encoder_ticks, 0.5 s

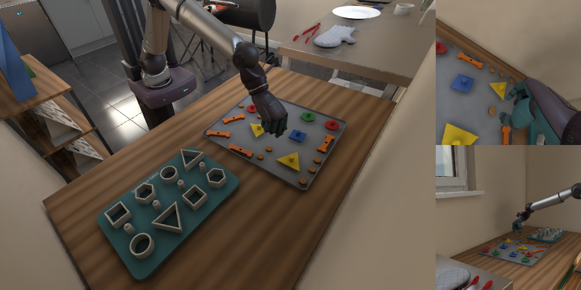R joints -5 37 3 75 -12 33 16, 707 71 98, 0 0 -100, 100 -3 0, 18, tips 15 24 124, 15 69 125, 6 43 74, -10 40 66, -22 39 60. Torso joints 536. Base. Camera 1000 -356 564, -56 41 -72, 64 77 -7
1996,2463,2081,2896,1906,2422,2235,18,15,24,124,15,69,125,6,43,74,-10,40,66,-22,39,60,536,0,0,2048

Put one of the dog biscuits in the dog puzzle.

1987,2494,2066,2927,1902,2361,2255,18,15,23,124,15,69,125,7,44,74,-9,40,66,-21,39,60,536,0,0,2048
